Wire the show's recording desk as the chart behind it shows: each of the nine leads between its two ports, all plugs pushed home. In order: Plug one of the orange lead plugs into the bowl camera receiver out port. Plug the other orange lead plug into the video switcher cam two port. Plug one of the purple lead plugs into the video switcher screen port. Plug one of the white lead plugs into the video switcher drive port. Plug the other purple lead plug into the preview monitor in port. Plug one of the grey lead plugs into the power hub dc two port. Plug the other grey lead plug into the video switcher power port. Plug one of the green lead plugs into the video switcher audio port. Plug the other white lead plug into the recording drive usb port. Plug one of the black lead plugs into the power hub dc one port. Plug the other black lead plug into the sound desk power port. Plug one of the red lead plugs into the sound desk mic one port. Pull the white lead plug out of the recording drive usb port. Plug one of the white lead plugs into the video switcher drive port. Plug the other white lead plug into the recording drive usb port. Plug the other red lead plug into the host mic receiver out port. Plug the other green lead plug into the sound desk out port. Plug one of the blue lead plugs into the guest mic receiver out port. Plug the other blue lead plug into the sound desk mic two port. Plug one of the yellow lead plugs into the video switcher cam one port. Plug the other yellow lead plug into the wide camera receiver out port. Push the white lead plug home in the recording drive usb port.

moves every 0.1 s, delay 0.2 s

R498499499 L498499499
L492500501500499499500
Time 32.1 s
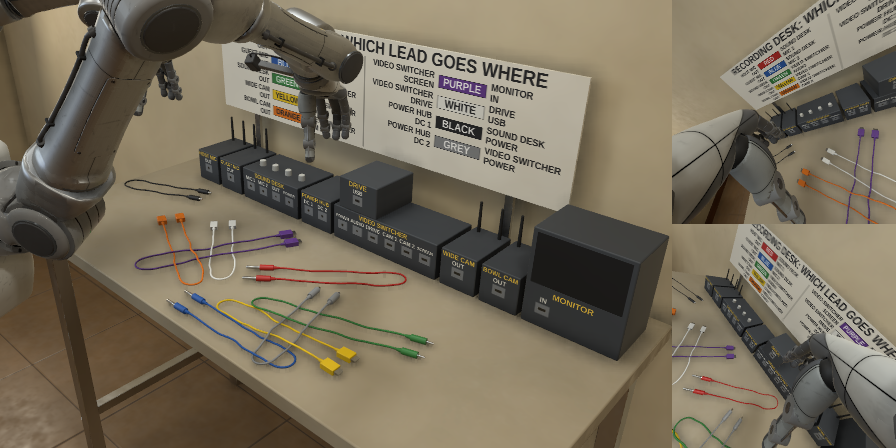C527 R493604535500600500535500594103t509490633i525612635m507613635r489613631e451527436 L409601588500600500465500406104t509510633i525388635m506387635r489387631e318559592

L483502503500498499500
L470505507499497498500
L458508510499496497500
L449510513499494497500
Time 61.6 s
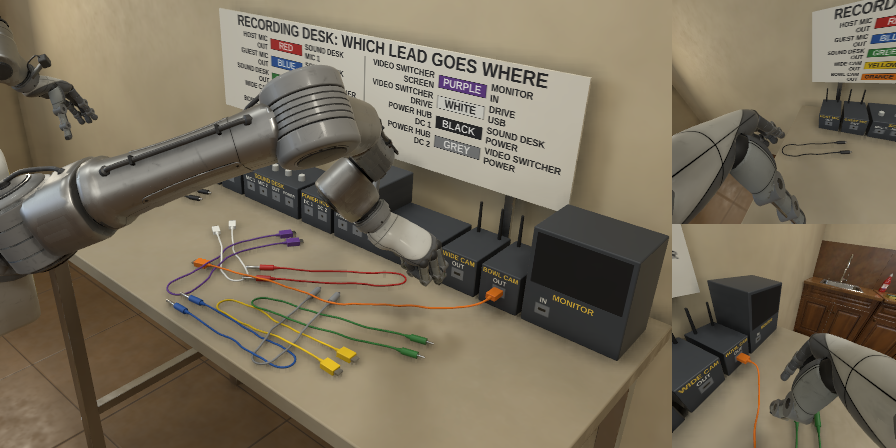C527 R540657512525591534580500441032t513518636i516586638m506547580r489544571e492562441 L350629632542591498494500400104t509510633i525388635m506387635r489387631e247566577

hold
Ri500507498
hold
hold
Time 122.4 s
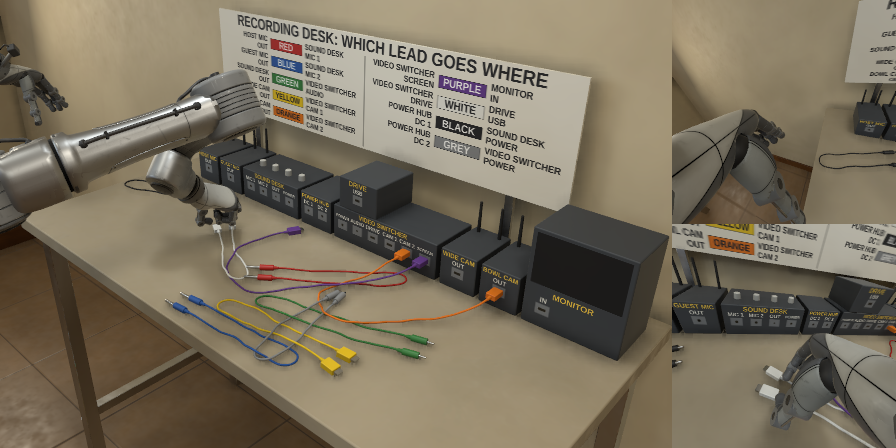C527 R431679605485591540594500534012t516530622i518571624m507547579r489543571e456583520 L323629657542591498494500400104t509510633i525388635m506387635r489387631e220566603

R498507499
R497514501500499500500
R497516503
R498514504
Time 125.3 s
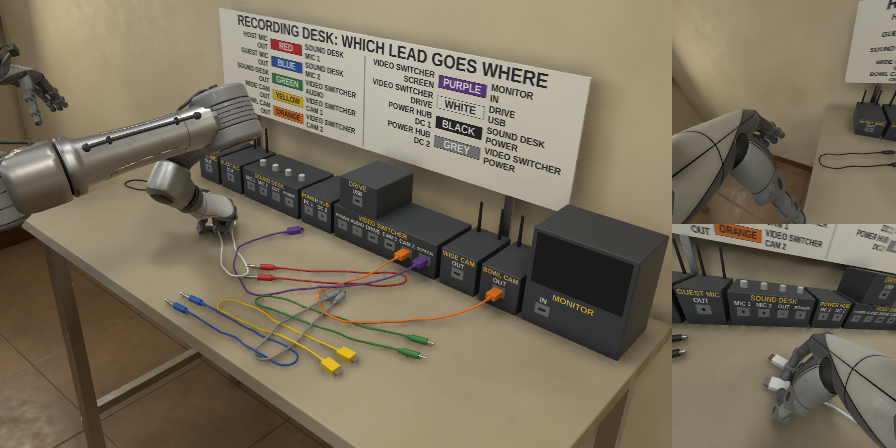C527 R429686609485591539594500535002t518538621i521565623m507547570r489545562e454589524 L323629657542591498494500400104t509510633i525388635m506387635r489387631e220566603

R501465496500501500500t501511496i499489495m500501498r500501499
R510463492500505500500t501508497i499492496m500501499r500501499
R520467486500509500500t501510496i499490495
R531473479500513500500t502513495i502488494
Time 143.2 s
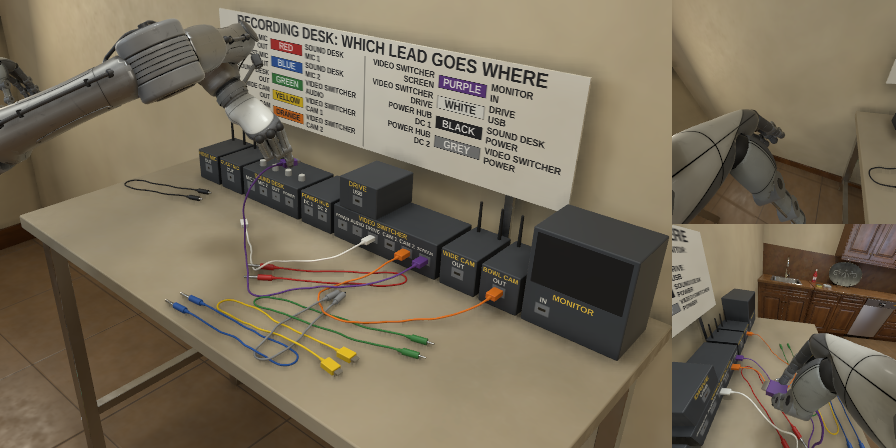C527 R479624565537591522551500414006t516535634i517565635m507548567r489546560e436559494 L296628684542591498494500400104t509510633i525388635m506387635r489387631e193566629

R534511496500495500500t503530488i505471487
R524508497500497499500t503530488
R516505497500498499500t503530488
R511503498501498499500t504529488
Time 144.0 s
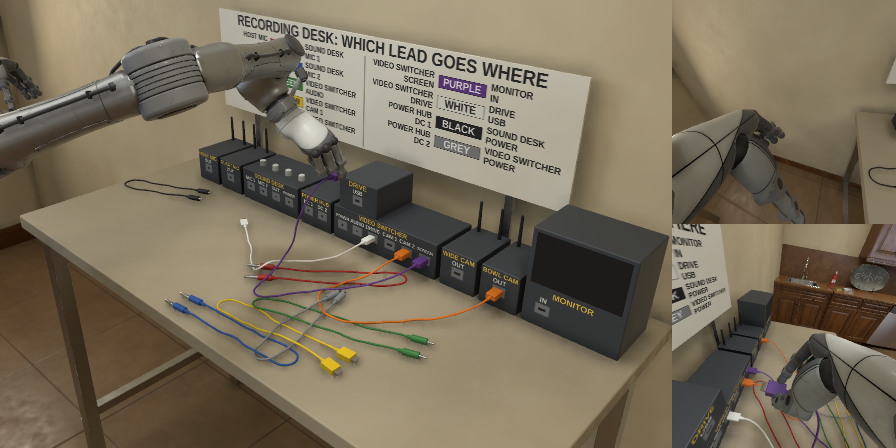C527 R500630562534591525559500419006t516535634i519566635m507548567r489546560e438564492 L296629684542591498494500400104t509510633i525388635m506387635r489387631e193566629

hold
hold
hold
B500499500
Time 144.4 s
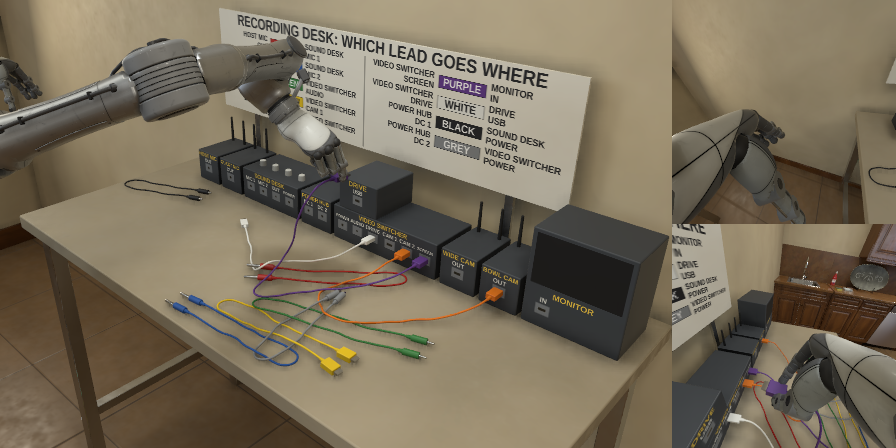C527 R500630562534591525559500419007t516534634i518566635m507549567r489546560e438565492 L296629684542591498494500400104t509510633i525388635m506387635r489387631e193566629

B500494500
B500485500
B500474500
R503501495 B500464500
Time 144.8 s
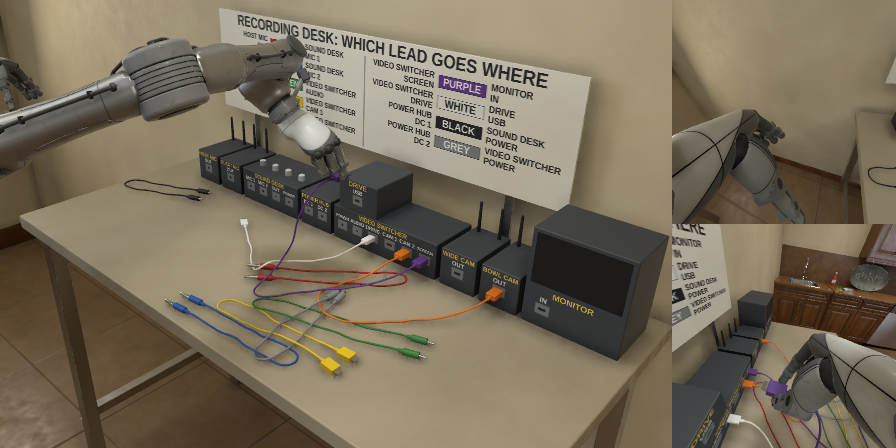C527 R502629561534591525559500419007t516534634i518566635m507549567r489546560e440565490 L297629683543590497494500400104t509510633i525388635m506387635r489387631e195566627

B499455500
B499447501
B499440501
B500435500
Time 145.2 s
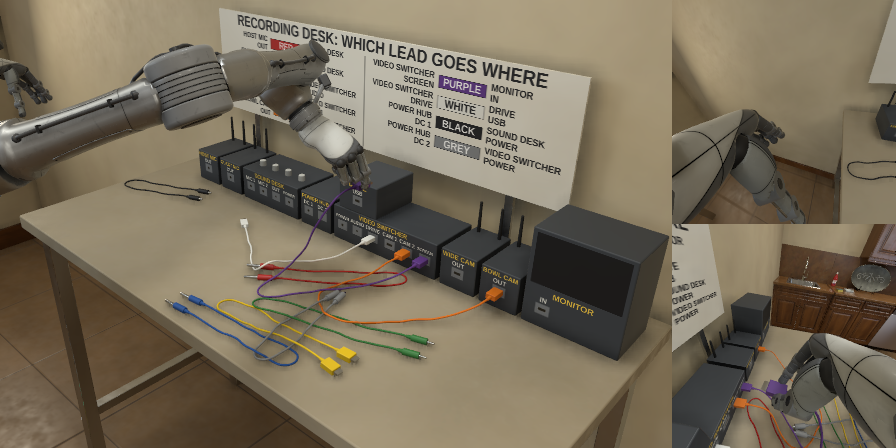C527 R515630548534591525559500419007t516534634i518566635m507549567r489546560e453565477 L311629669542591498494500400104t509510633i525388635m506387635r489387631e207567615

B500431500
B499430500
B499428500
B499428500
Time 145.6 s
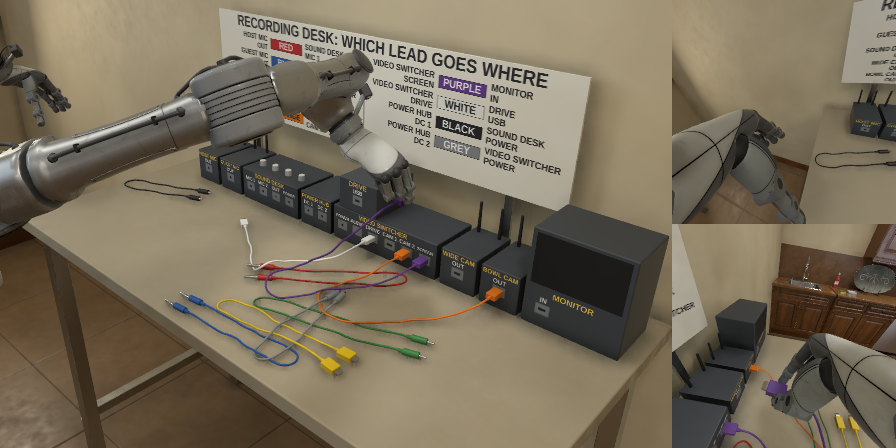C527 R536630529534591525559500419007t516534634i518566635m507549567r489546560e473565459 L331629650542591498494500400104t509510633i525388635m506387635r489387631e227566596

B500431501
B499435500
B499440500
B499446500
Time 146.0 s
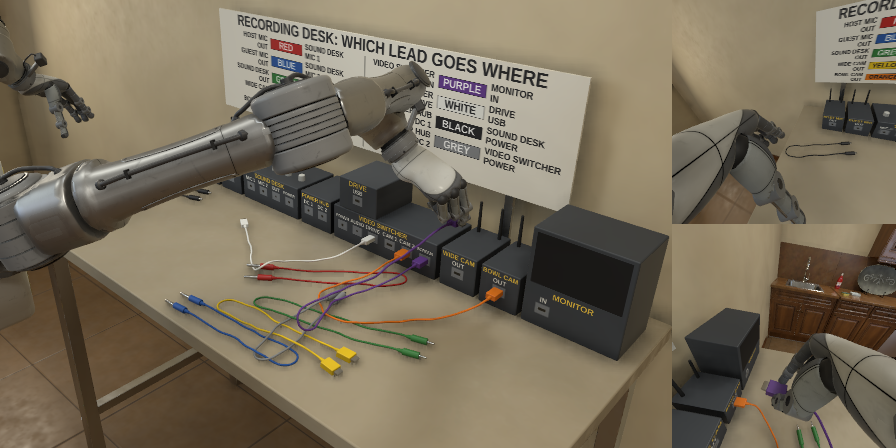C527 R557630509534591525559500419007t516534634i518566635m507549567r489546560e494565439 L352628630542591498494500400104t509510633i525388635m506387635r489387631e248566576

B500454500
B500463500
B500473500
B500482500
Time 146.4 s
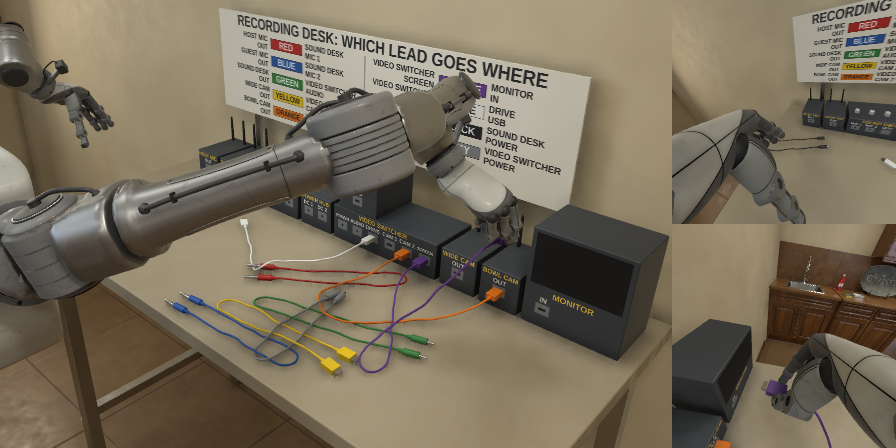C527 R571630495534591526559501419007t516534634i518566635m507549567r489546560e508565425 L367628616542591498494501400104t509510633i525388635m506387635r489387631e262566562

hold
hold
hold
hold
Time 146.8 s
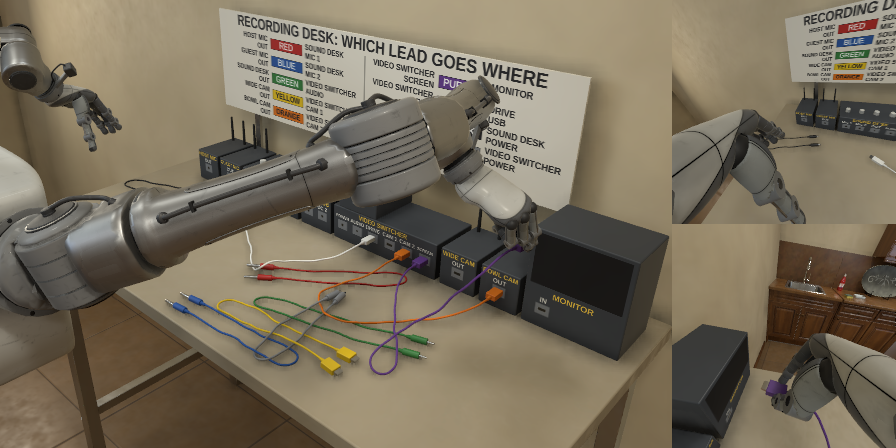C527 R574630492534591525559500419007t516534634i518566635m507549567r489546560e512564422 L370628613542591498494500400104t509510633i525388635m506387635r489387631e266566559

hold
hold
R501509499500499500500
R502520500500497500500
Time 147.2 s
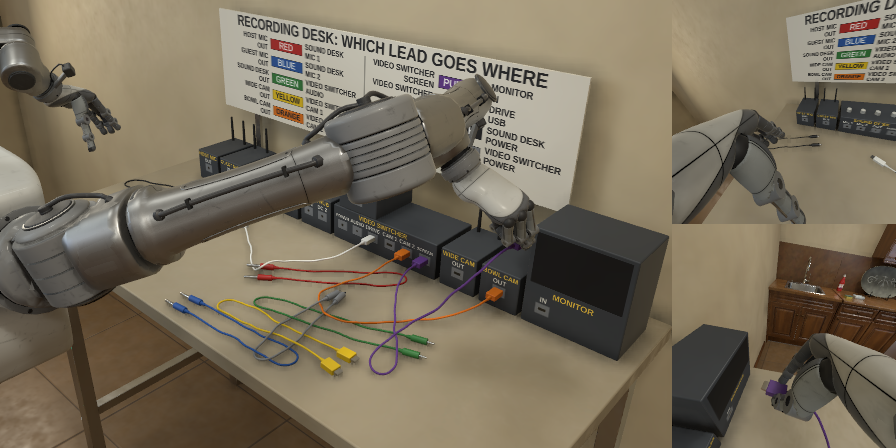C527 R574630493534591525559500419007t516534634i518566635m507549567r489546560e512565422 L369628614542591498494500400104t509510633i525388635m506387635r489387631e266566559

R504533500500495500500t504513496i501486496
R506544499500494500500t504515495i501485495
R508550498500494500500t504515496i502485495
R508552499501493500500t504518494i503482493
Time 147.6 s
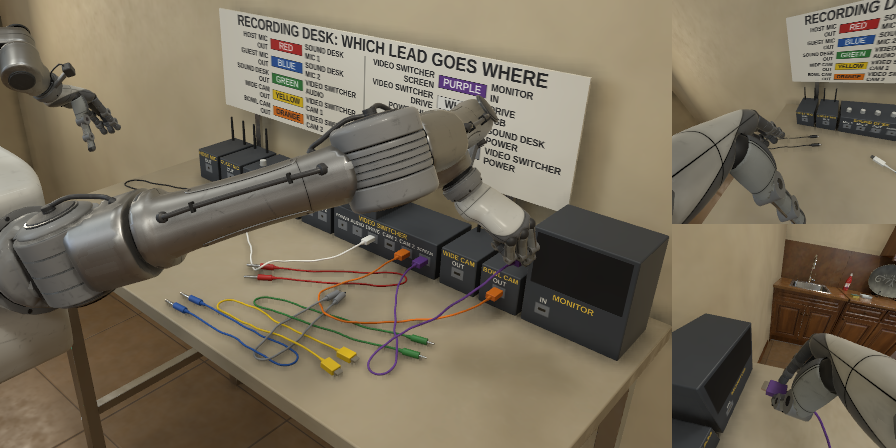C527 R576643493532591527564500423007t516535634i517566635m507549567r489546560e513570423 L369629614542591498494500400104t509510633i525388635m506387635r489387631e266566559

R510550503501494499500t505521493i504479492
R512545507500495499500t505524491i504476490
R515536513t505527490i505474489
R516528516t506530488i506471487
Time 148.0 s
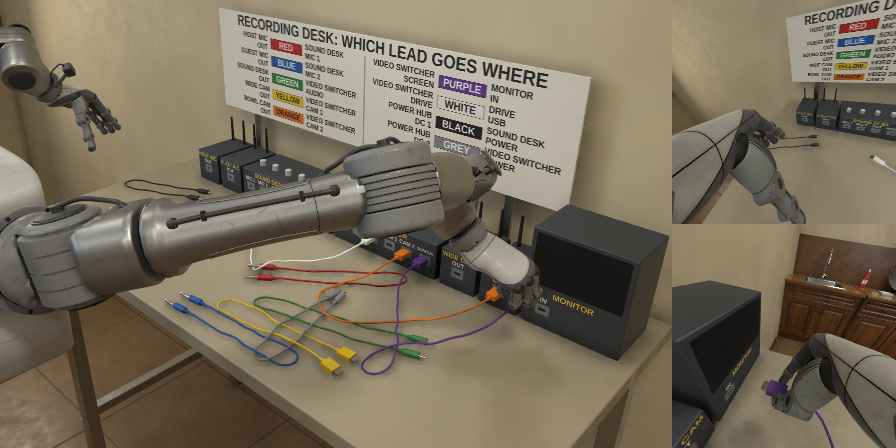C527 R580664495530591529570500429006t516535634i517566635m507549567r489546560e516580427 L369628614542591498494500400104t509510633i525388635m506387635r489387631e266566559

R514519515
R511512511
R508506508
R506504506
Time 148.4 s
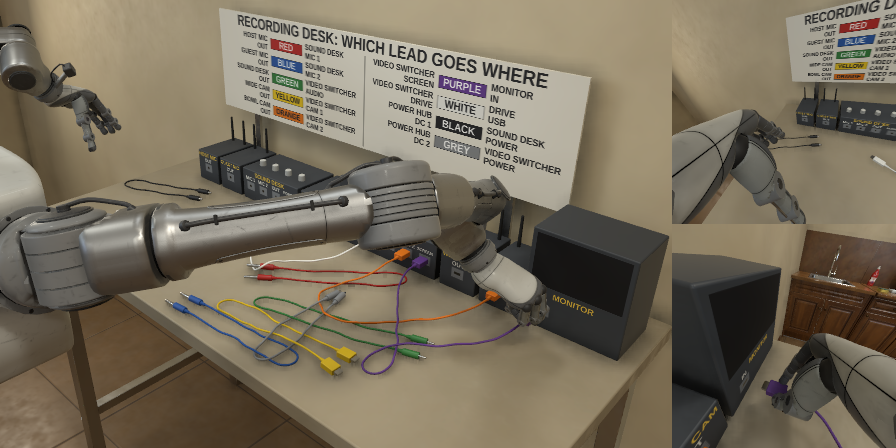C527 R586673501530591529570500429006t516535634i517566635m507549567r489546560e517588436 L369629614542591498494500400104t509510633i525388635m506387635r489387631e266566559

R504501504t505522492i504478491
R502500502t503514496i502486495
R501499500t504513496i502487496
Rt504513496
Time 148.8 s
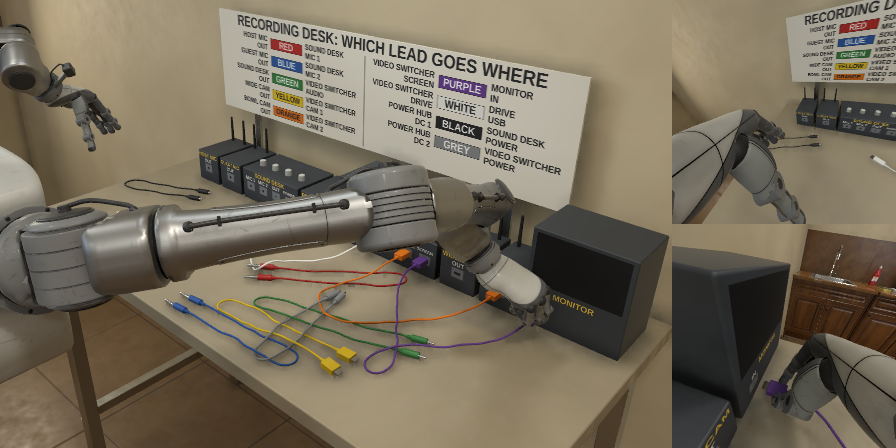C527 R588675503530591530571500429006t516535634i517566635m507549567r489546560e517590439 L369629614542591498494500400104t509510633i525388635m506387635r489387631e266566559

Rt504513496
hold
hold
R502499503500499501500
R505498507500498501500
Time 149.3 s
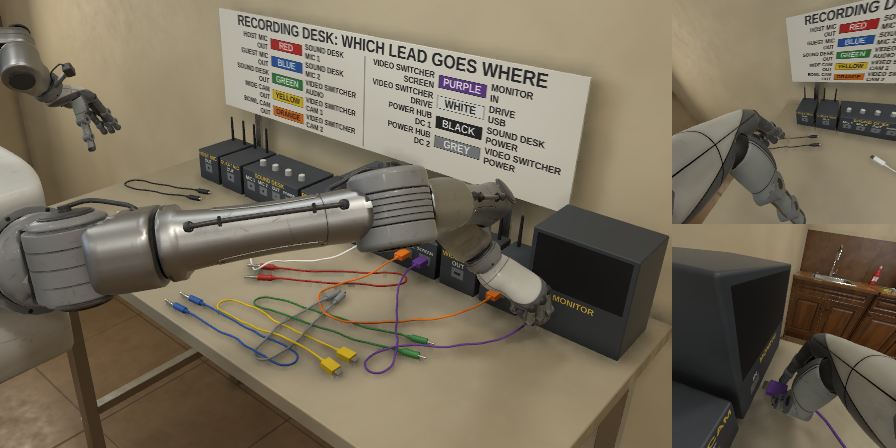C527 R588675503530591530571500429007t516535634i517567635m507549567r489546560e517590439 L369629614542591498494500400104t509510633i525388635m506387635r489387631e266566559

R505498507
R504498506
R503499503
R502499502
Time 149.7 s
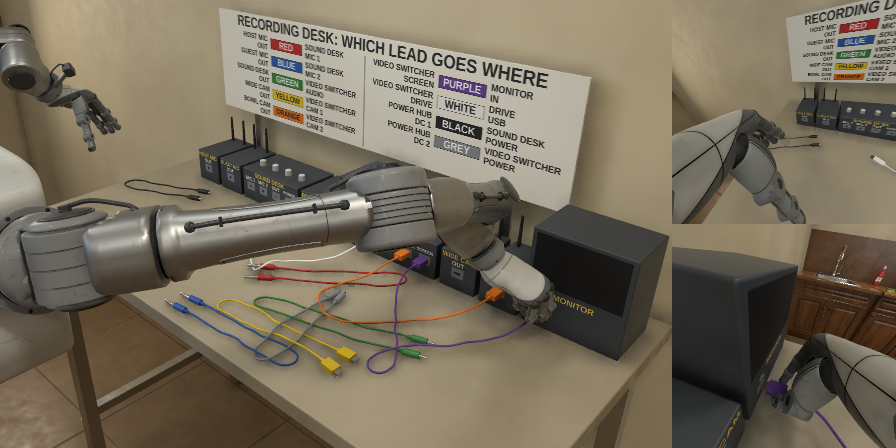C527 R590674506529591530572500430007t516535634i517567635m507549567r489546560e516592441 L369629614542591498494500400104t509510633i525388635m506387635r489387631e266566559

Rt504516495i503482494
Rt504519494i504480492
Rt504522493i504477491
Rt505525491i505474489
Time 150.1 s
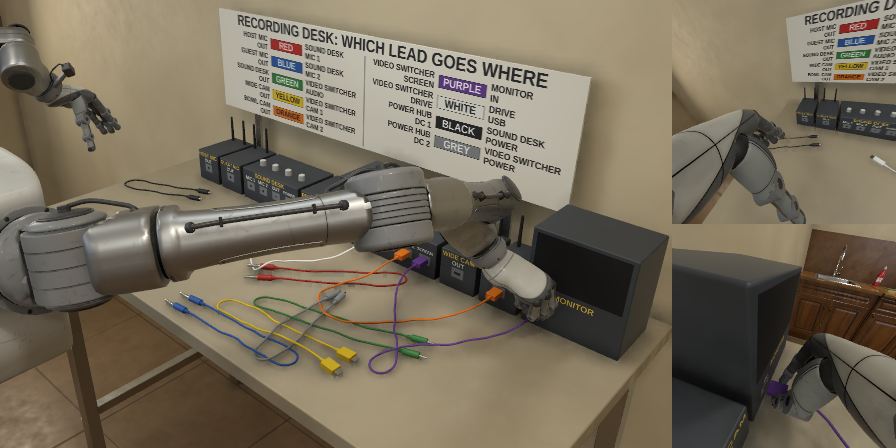C527 R591674506529591530572500430007t516535634i517566635m507549567r489546560e516592442 L369628614542591498494500400104t509510633i525388635m506387635r489387631e266566559

Rt505529488i505471487
R501500501501500499500t505529488
R502500502502500499500t505529488
R503500503502500498500t505529489
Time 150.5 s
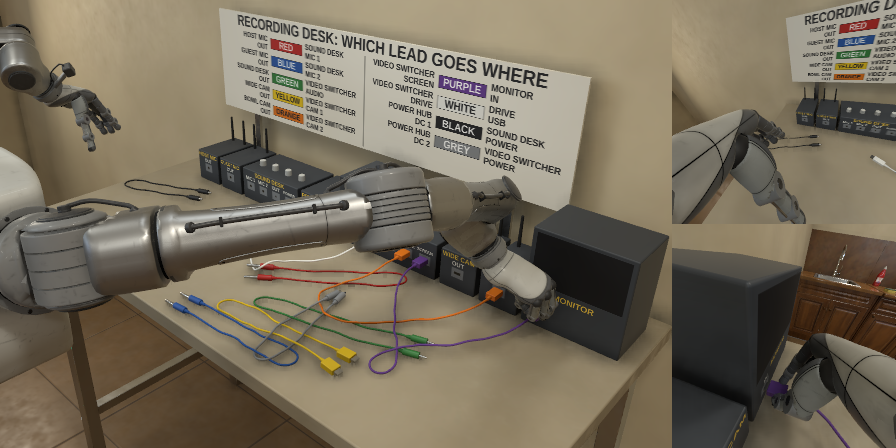C527 R591674506529591530572500430006t516535634i517566635m507549567r489546560e516592442 L369629614542591498494500400104t509510633i525388635m506387635r489387631e266566559

R504500504502499498500
R504500505
R504501505
hold
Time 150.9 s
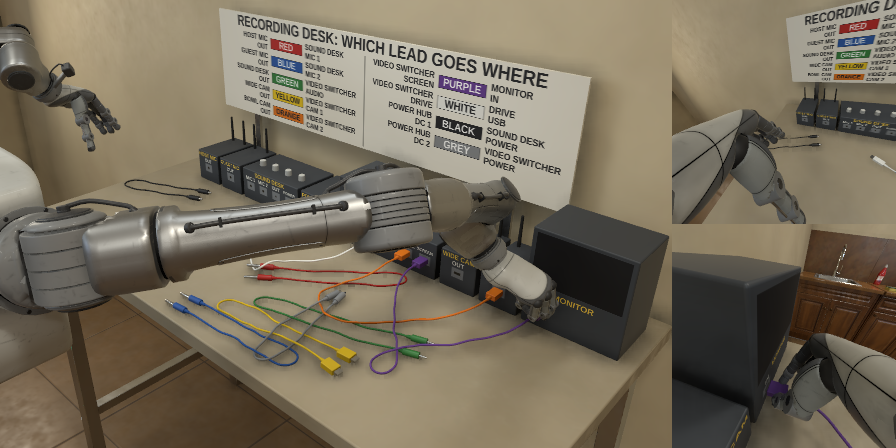C527 R592674507531590532572500431006t516535634i517566635m507549567r489546560e516593442 L369628614542591498494500400104t509510633i525388635m506387635r489387631e266567559

R502499503
R501499502
R501499501
hold
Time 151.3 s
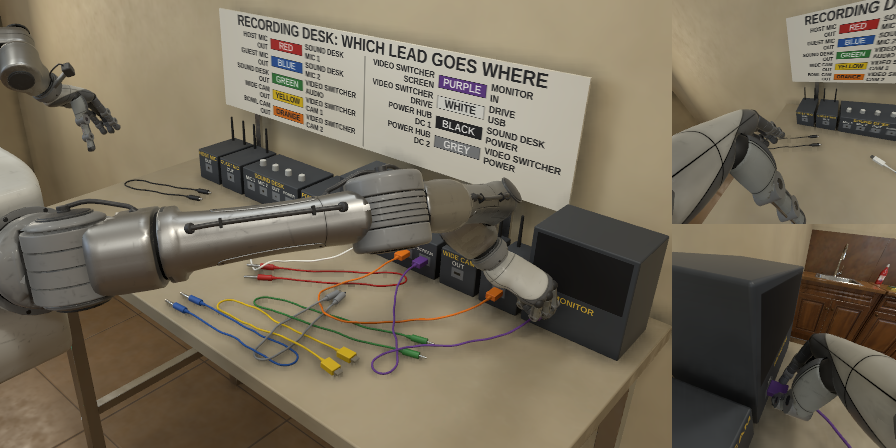C527 R592674507531590532572500431006t516535634i517566635m507549567r489546560e516593443 L369628614542591498494500400104t509510633i525388635m506387635r489387631e266567559

hold
Rt504522492i504477491
R500499502t501508498i501492498
R500499501t500499500i500501500
hold
Rt500499500
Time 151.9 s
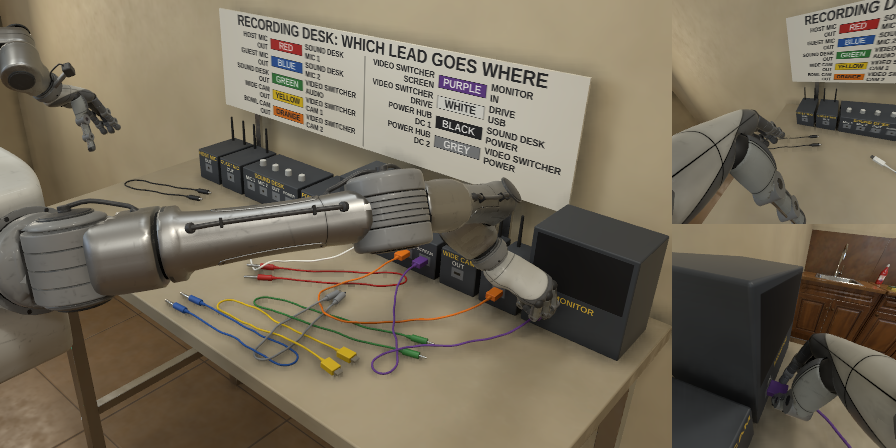C527 R592674507531590532572500431008t516534634i516567635m507549567r489546560e516593442 L369628614542591498494500400104t509510633i525388635m506387635r489387631e266567559

Ri500500499
Rt500497500i500502500
Rt499496500i500503500
Ri500503500
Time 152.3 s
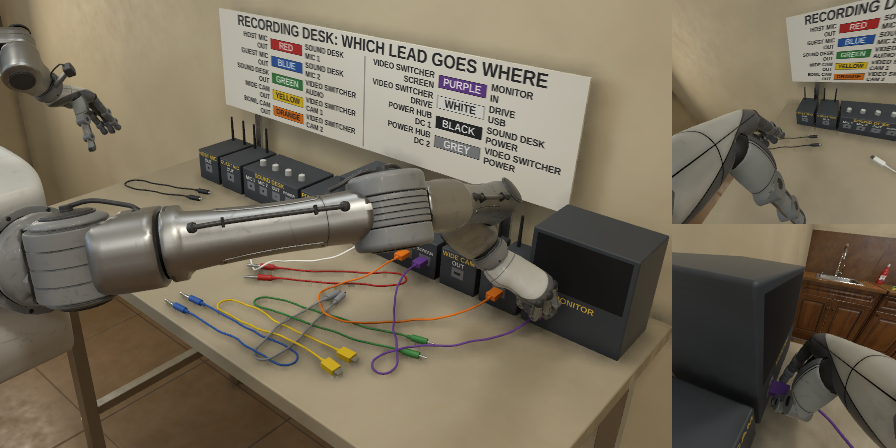C527 R592675508531590532572500431010t516533634i516569635m507549567r489546560e516593443 L369629614542591498494500400104t509510633i525388635m506387635r489387631e266566559

Ri500501500m500499503r500499502
Rm500499506r500499505
Rm499499506r500499506
Rr500499506
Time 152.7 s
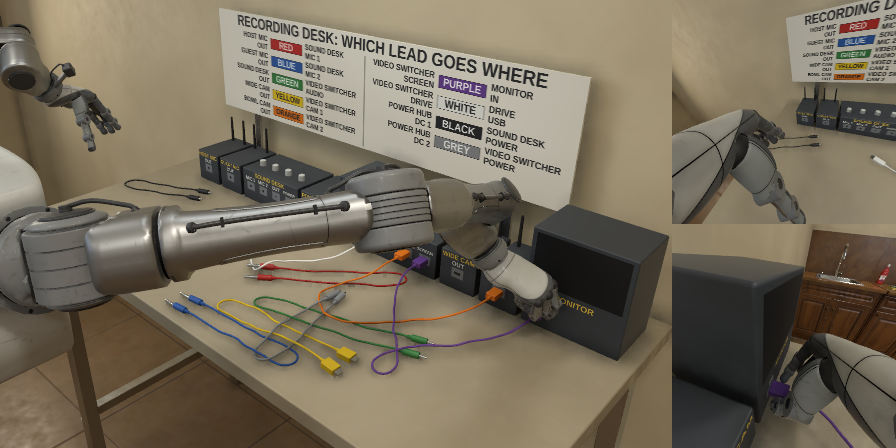C527 R592674508531589532572500431014t515529634i516572635m507548570r489545562e516593442 L369629614542591498494500400104t509510633i525388635m506387635r489387631e266566559

R499499498m500498505r500499506
R498498498i499500500r500499505
R497491497m500499504r500499503
R495483494e500487497
